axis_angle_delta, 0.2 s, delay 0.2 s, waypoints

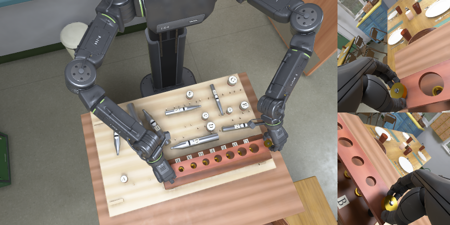R 651 -202 157, 0 0 -100, 94 34 0, 25, tips 13 19 105, 20 57 106, 5 57 106, -8 34 55, -18 33 50. L 652 209 158, 0 0 -100, -94 -34 0, 25, tips 12 -19 105, 20 -58 105, 6 -57 106, -8 -33 55, -18 -33 50. Base. Camera 753 -219 1133, -32 8 -94, 27 96 -1

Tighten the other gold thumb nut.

right position: -0.1 0.0 0.1; rotation: -0.34 0.33 -0.88 0.4; gripper: 0.6; thumb: 0.4 3.3 -1.3; index: -0.2 -1.5 -0.5; middle: -0.1 -1.5 -0.7; ring: 0.0 0.0 -0.3; little: 0.1 0.0 -0.2
left position: 0.0 0.0 0.0; rotation: 0.10 0.37 0.93 0.6; gripper: 0.7; thumb: 0.3 -2.9 -1.1; index: -0.2 1.3 -0.4; middle: -0.1 1.3 -0.6; ring: 0.0 0.0 -0.3; little: 0.0 0.0 -0.2
base: 0.0 0.0 0.0
